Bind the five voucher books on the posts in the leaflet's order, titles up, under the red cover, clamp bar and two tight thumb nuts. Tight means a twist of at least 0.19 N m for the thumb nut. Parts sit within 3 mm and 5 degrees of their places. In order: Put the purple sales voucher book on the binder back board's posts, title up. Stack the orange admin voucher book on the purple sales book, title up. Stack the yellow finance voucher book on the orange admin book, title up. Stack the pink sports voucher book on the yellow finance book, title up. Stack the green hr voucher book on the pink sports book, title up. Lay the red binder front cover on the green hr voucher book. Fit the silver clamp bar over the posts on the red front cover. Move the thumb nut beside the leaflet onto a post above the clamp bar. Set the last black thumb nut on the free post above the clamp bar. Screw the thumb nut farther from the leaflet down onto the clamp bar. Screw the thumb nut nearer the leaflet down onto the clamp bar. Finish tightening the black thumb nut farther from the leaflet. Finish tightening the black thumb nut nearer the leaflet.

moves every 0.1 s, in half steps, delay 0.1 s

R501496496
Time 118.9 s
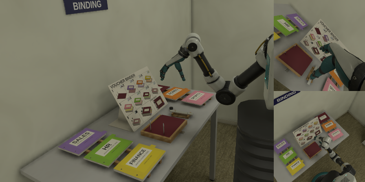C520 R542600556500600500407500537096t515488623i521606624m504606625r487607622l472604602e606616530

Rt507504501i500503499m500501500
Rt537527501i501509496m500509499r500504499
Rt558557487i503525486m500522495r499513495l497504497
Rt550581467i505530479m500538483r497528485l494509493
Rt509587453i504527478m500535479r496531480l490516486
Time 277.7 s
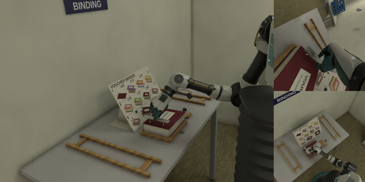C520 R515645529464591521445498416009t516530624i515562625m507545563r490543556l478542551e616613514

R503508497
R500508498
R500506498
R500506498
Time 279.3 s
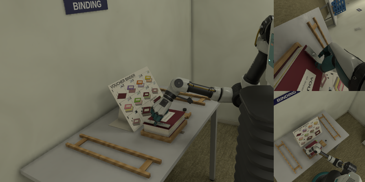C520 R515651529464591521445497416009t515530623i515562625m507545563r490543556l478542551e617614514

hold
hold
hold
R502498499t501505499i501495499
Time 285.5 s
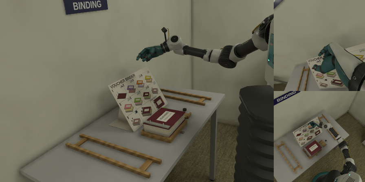C520 R502579588432546444437501577023t516520625i515573625m507544574r490540566l478539560e618578560

R511510505509498490500
hold
R503498497
hold
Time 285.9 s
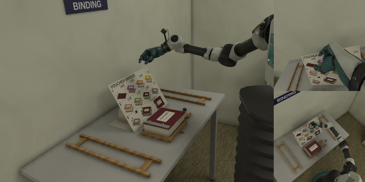C520 R504582590437555446435500576023t516520625i515573625m507544574r490540566l478539560e618576561

hold
hold
hold
hold
R501494496
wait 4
B499498501
B499494502
B498491503
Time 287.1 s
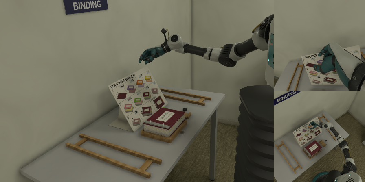C520 R504582590437555446435500576023t516520625i515573625m507544574r490540566l478539560e618576561

B497487504
B496484505
B496481506
B495478507
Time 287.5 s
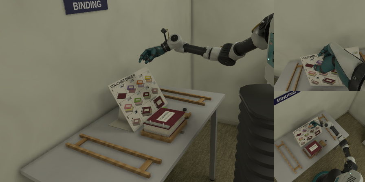C520 R505582594437555445434500575023t516520625i515573625m507544574r490540566l478539560e619576566

B494474508
B493471508
B493469509
B492466511
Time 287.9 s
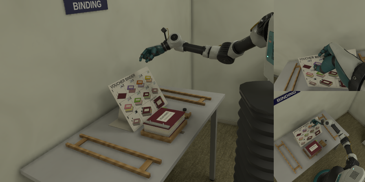C520 R506582600438555444433500574023t516520625i515573625m507544574r490540566l478539560e621576575

B491463512
B491461512
B491459512
B491458513
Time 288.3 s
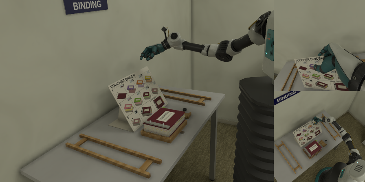C520 R507582611440555442430500572023t516520625i515573625m507544574r490540566l478539560e623576589

B490457513
B490456514
B490455514
B490454514
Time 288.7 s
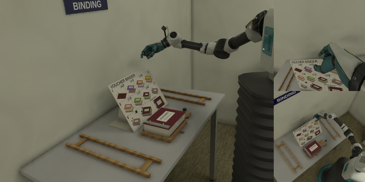C520 R508582623443555439427500569023t516520625i515573625m507544574r490540566l478539560e625576606

B489454514
B489453514
B490454514
B490454514
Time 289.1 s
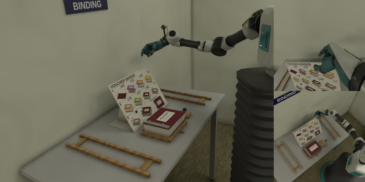C520 R509582636445555437425500566023t516520625i515573625m507544574r490540566l478539560e626576624

B490456514
B490456514
B491457513
B491460513
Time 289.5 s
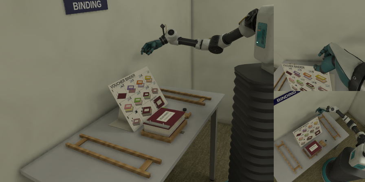C520 R509582649448555435422500562023t516520625i515573625m507544574r490540566l478539560e627576642

B491461512
B491463512
B492465511
B493468510
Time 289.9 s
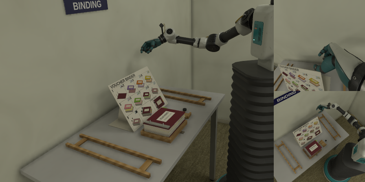C520 R509582660450555433420500560023t516520625i515573625m507544574r490540566l478539560e626576657

B493471509
B494473508
B495477507
B495479506
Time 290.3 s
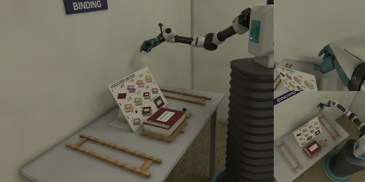C520 R508582669452555432418500557023t516520625i515573625m507544574r490540566l478539560e626576669

B496483505
B497486505
B497490504
B498493502
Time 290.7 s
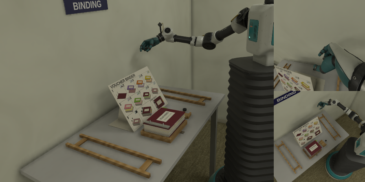C520 R508582674453555431417500556023t516520625i515573625m507544574r490540566l478539560e625576676

hold
hold
hold
hold
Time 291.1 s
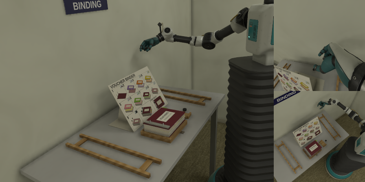C520 R508582675454555431417500556023t516520625i515573625m507544574r490540566l478539560e625576678

R502504500e498506500
R502512500e498516500
R502524499e500526500
R503530497e500534502
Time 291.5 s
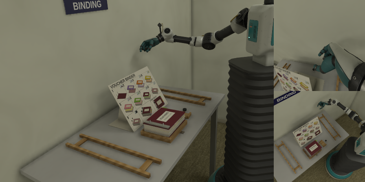C520 R507584675454555431417500556023t516520625i515573625m507544574r490540566l478539560e625578678

R503538497e500542502
R503548497e500548502
R501548496e500548502
R500544498e500544502
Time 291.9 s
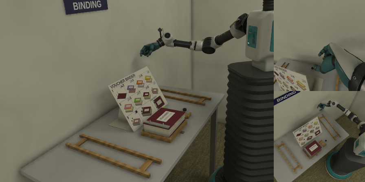C520 R508593675454555431417500556023t516520625i515573625m507544574r490540566l478539560e625586678

R502538499e499542504
R502540499e499542504
R503538497e499542504
R503536497e499540504
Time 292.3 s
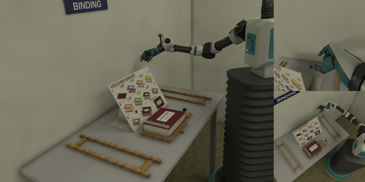C520 R507603675454555431417500556023t516520625i515573625m507544574r490540566l478539560e626595678

R503534497e499538506
R503534497e499538504
R502536499500500498500e499538504
R502536499e499538506
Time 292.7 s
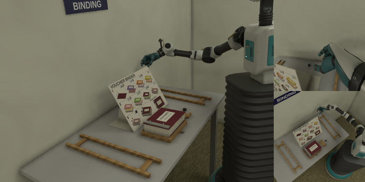C520 R507611675454555431417500556023t516520625i515573625m507544574r490540566l478539560e626604679

R502538499e499542506
R503542497e501544506
R503540497e501542506
R502538499e501542506
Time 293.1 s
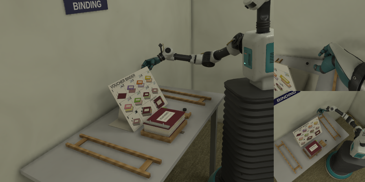C520 R507620675454556431417501556023t516520625i515573625m507544574r490540566l478539560e626612681

R502538499e501542506
R501540496e501542506
R501538496e501540506
R502538499e502538509
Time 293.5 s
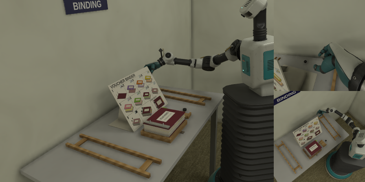C520 R507628675454556431417501556023t516520625i515573625m507544574r490540566l478539560e626620682

R502538499e502538509
R502540499e502538509
R502536499e502536511
R503534497e504534511
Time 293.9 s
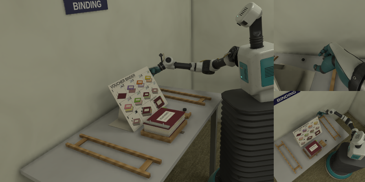C520 R507638675454556431417501556023t516520625i515573625m507544574r490540566l478539560e627628684

R503532497e503532513
R503522497500500502500e503526515
R504514499e502518511
R502500499
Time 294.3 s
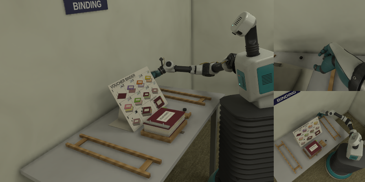C520 R507646675454556431417501556023t516520625i515573625m507544574r490540566l478539560e628634687

hold
hold
hold
R502500499
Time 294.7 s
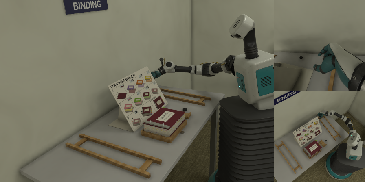C520 R508645675454555431417500556023t516520625i515573625m507544574r490540566l478539560e628634688

hold
R501500496
R496506493502498500500
R484514488504496499500
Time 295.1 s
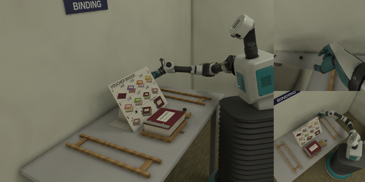C520 R507646675454555431417500556023t516520625i515573625m507544574r490540566l478539560e628634688

R468528478509494496500
R454538468514492493500
R445546462516490492500
R444544460516492492500
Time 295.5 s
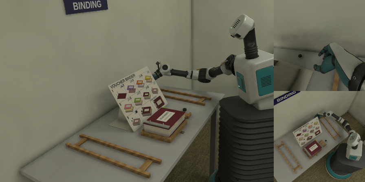C520 R500653670459562433414499551023t516520625i515573625m507544574r490540566l478539560e619642681

R446540458512494495500
R448532459509496496500
R451526457507498496500
R453520456505500495500
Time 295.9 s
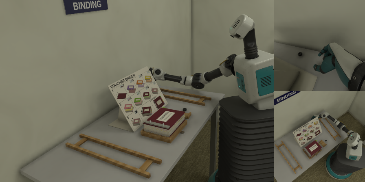C520 R488662662465568436412499547023t516520625i515573625m507544574r490540566l478539560e605647669

R457516457
R462512460502500499500
R468508463
R473504465
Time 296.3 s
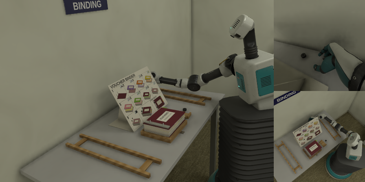C520 R479666654467570437412500547023t516520625i515573625m507544574r490540566l478539560e595647660

R475502465
R477500466
R481498469
R487500476
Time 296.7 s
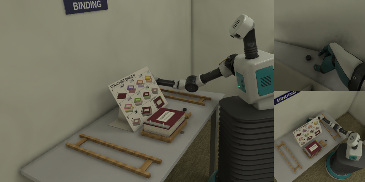C520 R474667647467570437412500547023t516520625i515573625m507544574r490540566l478539560e590646655

R495498486
hold
hold
R502496499
hold
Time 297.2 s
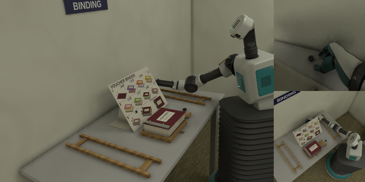C520 R472667645467570437412500547023t516520625i515573625m507544574r490540566l478539560e588646652

R501496496t500502500i500499500
R498498491t500506499i500495499m500500499r500500499l501500499
R495498486t500501500i500499500m500500501r499500500l501500500
R492500482r500500501
R491500479r500500501
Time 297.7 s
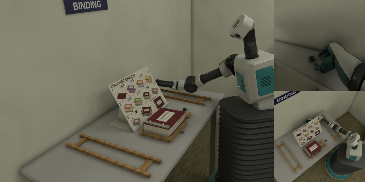C520 R471667644467570437412500547018t516524624i515570625m507544573r490540566l479539559e587646651

R489498477500498500500
R489498479
R491500479
R492500482
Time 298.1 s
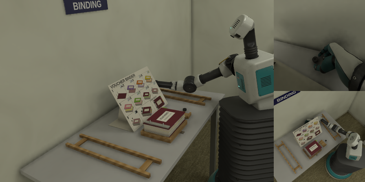C520 R469668640467570437411500546021t515522625i515572625m507544574r490540566l479539560e585645649

R496496489500500500500
hold
hold
Rt500506500i500493500
Ri500489500
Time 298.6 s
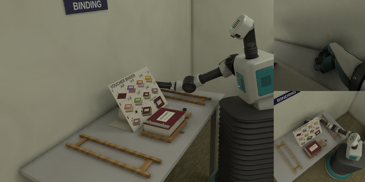C520 R467669638468570437411501546021t515522625i515572625m507544574r490540566l479539560e583644647

Rt499506500
Rt499506500
Rt500504499i500498499r500500499
Rt501508498i501494498m500500498r500500498l500500498
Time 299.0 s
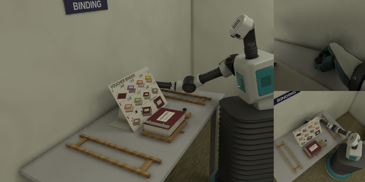C520 R467668638468570437411501546012t515527625i515564626m507544574r490540566l479539560e583644647

Rt501512496i502489496m500500497r500500497
Rm500500497r500500497l501500497
Rt501512497i502488497m500500497r500500497
Rm500500497r500500497l501500497
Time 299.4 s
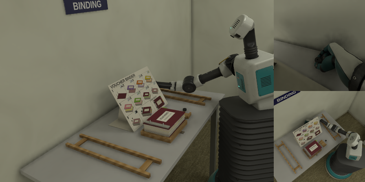C520 R467669638468570437411501546010t515528624i516563625m507544572r490540564l479539557e583644647

Rm500500497r500500497
Rm500500497r500500497l500500498
Rm500500497r500500497l500500498
hold
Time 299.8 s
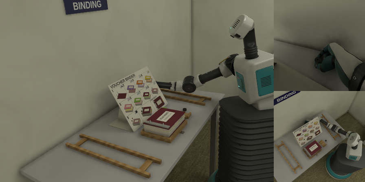C520 R467669638468570437411501546010t515528624i516563625m507544568r490540560l479539554e583644647

Rm500500497r500501498l500501498
hold
R504496499m500500497
Rm500501498r499501499l500501499
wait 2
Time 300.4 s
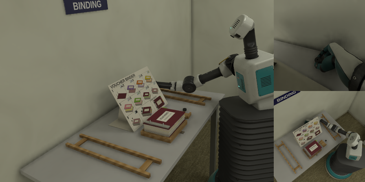C520 R467669638468570437411501546011t515528624i516563625m507545563r490541557l479541552e584644647

R505490503r500502499l500501499
R510484509
R518484521
R526486531
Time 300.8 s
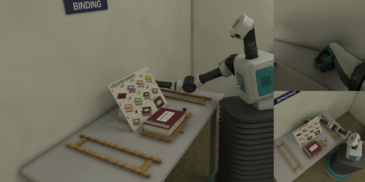C520 R468667639468570437411501546011t515528624i516563625m507545563r490543556l478542551e584644648

R533488541
R540488549
R541490551
R543488551
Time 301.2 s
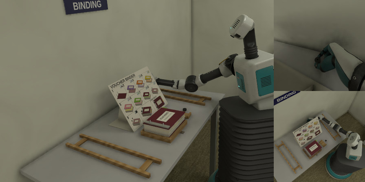C520 R475666648468570437411501546011t515528624i516563625m507545563r490543556l478542550e589646654

R548484548
R554478550498502501500
R560472549497504503500
R565468548497504505500
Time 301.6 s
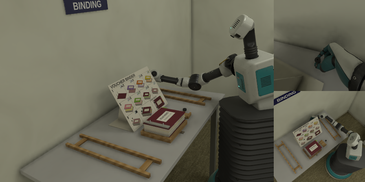C520 R485663659466570437412500547011t515528624i516563625m507545563r490543556l478542550e598647663

R569462545492506506500
R570458541488510507500
R573454540486514507500
R568454533486514507500
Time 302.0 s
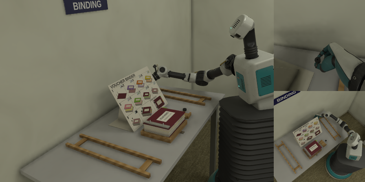C520 R498655669459564435415499553011t515528624i516563625m507545563r490543556l478542550e613645677

R552462523488510505500
R534474514491506504500
R515488506
hold
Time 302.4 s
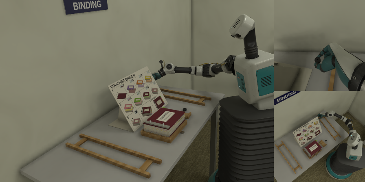C520 R507649674452558434419500558011t515528624i516563625m507545563r490543556l478542550e628635688

hold
hold
hold
R504488499
R504478499e499492498
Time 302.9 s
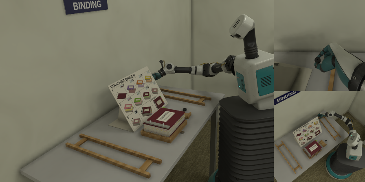C520 R507649674453558433419500558011t515528624i516563625m507545563r490543556l478542550e629634688

R503468497500500502500t502512497e498486493
R503458497e497480487
R503454497e495474485
R502446499e495468486
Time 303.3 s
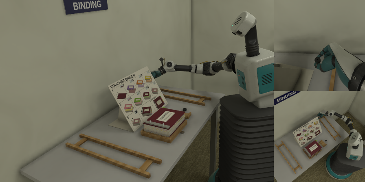C520 R508644674452557433419500558011t516528624i516563625m507545563r490543556l478542550e629631688

R502442499e495466488
R502444499e494464490
R503448497e496466489
R503454497e496466489
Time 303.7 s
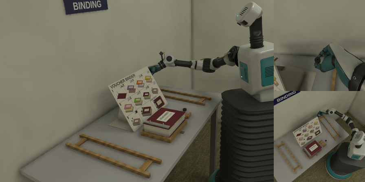C520 R508632674452557433419500558011t516528624i516563625m507545563r490543556l478542550e628623685

R502454499e496466489
R500456498e496466489
R500454498e496464489
R502456499e496462489
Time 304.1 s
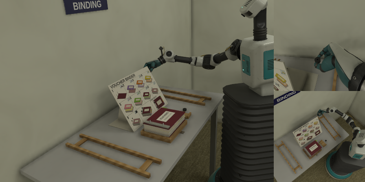C520 R508623674452557433419500558011t516528624i516563625m507545563r490543556l478542550e628616683

R502454499e498460491
R503452497e498460491
R503454497e498460491
R502454499e498458491
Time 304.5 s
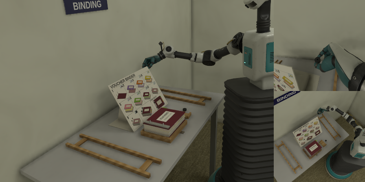C520 R508614674452557433419500558011t516528624i516563625m507545563r490543556l478542550e627608682

R502452499e498458491
R501450496e496458493
R501454496e498458493
R502452499e498456493
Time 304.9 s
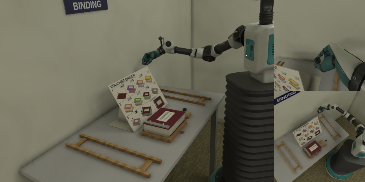C520 R508605674452557433419500558011t516528624i516563625m507545563r490543556l478542550e627599680

R502452499e499454496
R503452497e497456495
R503454497e497456495
R502456499e499456496
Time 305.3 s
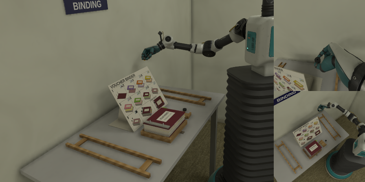C520 R508596674452557433419500558011t516528624i516563625m507545563r490543556l478542550e626590679

R502456499e497456495
R501458496500500498500e497456495
R501464496e499460496
R502472499e501468496
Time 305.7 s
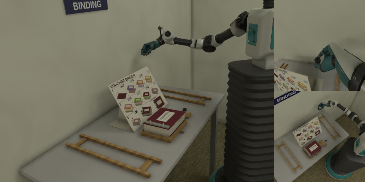C520 R508588674453557433419501558011t516528624i516563625m507545563r490543556l478542550e626581678

R502484499e502482499
hold
hold
hold
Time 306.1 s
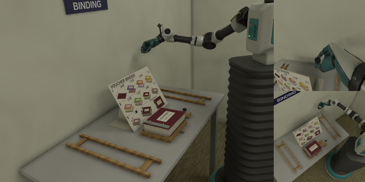C520 R508585674453557433419501558011t516528624i516563625m507545563r490543556l478542550e626576677

Rt500512497
hold
hold
B501502500
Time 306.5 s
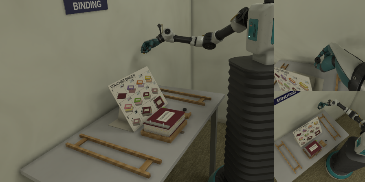C520 R507585674453557433419501558011t516528624i516563625m507545563r490543556l478542550e626577677

B502506498
B504512496
B507519495
B509526494
